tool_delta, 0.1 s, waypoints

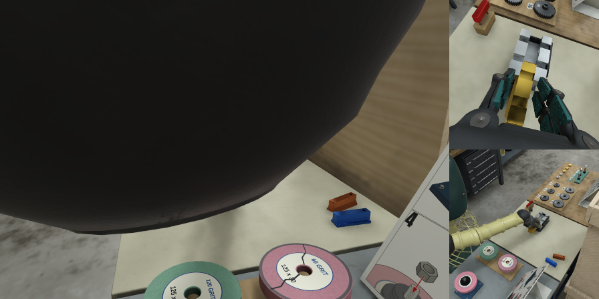R -8 265 675, -15 81 56, 97 1 24, 46. Camera 357, -1 30 95, 100 3 0

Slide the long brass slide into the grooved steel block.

R473500484500500501500
